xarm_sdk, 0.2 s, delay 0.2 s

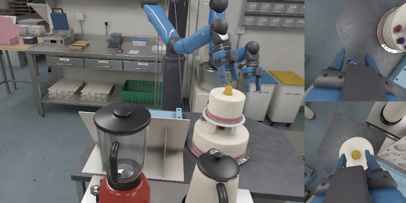R 700 98 354, 42 21 -88, 46 -89 0, 60. L 477 340 210, 35 7 -94, 22 -98 1, 62. Base. Camera 1598 -309 696, -89 8 -44, 7 100 3
right.set_servo_cartesian([700.1, 97.7, 354.4, 179.8, -27.9, 27.8])
right.set_gripper_position(542)
left.set_servo_cartesian([477.3, 340.3, 210.1, 179.6, -20.7, 12.9])
left.set_gripper_position(556)
base.move(0.0, 0.0, 0.0)

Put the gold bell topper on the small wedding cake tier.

right.set_servo_cartesian([662.8, 24.0, 364.4, 181.0, -26.2, 21.0])
left.set_servo_cartesian([477.1, 340.1, 210.3, 179.7, -20.7, 12.9])
base.move(0.0, -0.1, 0.0)
